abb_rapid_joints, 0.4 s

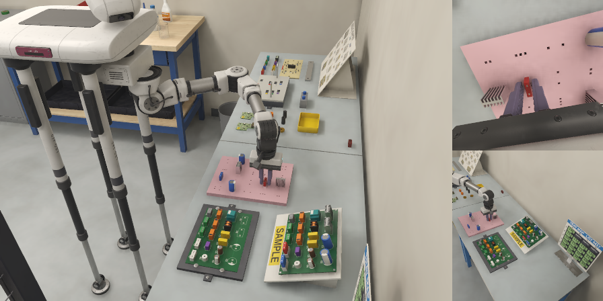R joints -36 93 93 103 88 87 22, 723 -135 16, 0 0 -100, -100 -1 0, 17. Torso joints 630. Base. Camera 885 -1240 952, -22 78 -58, 97 24 -4
MoveAbsJ [-36.0,92.7,93.1,103.5,88.1,86.5,22.3], vmax, fine, tool0;
g_MoveTo 17.2;
Set_torso [630.1];
Set_base [0.0,0.0,0.0];

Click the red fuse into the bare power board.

g_MoveTo 0.2;
